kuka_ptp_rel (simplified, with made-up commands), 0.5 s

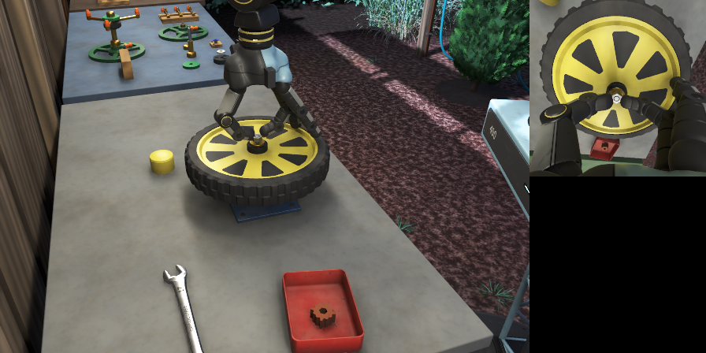R joints -26 26 -35 119 21 41 128, 608 -26 137, 0 -1 -100, -86 -51 1, 11, tips 0 -20 158, 30 95 177, 0 14 160, -30 108 171. Torso joints 500. Camera 497 767 563, 10 -83 -54, -99 -12 0

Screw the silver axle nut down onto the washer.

PTP_REL {A1 5.53, A2 -1.31, A3 6.86, A4 -0.09, A5 -4.61, A6 -0.88, A7 -23.61}
GRIP(24.1)
SET_thumb({thumb_x 0.0, thumb_y -5.2, thumb_z 0.2})
SET_index({index_x 0.0, index_y 24.1, index_z -14.5})
SET_middle({middle_x 0.0, middle_y 7.9, middle_z 0.1})
SET_ring({ring_x 0.0, ring_y 14.4, ring_z -11.7})
